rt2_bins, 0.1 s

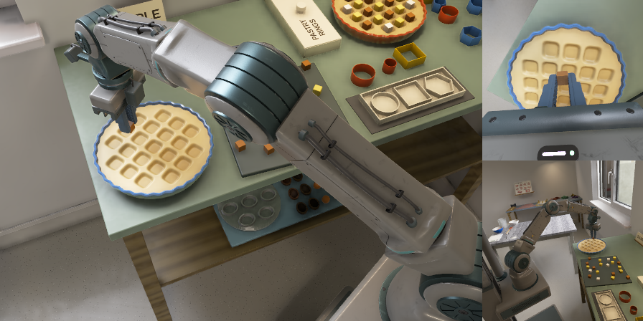R 697 101 88, 0 0 -100, 36 -93 -1, 16. Camera 107 407 829, 40 -43 -81, -73 -68 1

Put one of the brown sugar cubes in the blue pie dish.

0 133 134 125 128 127 117 220
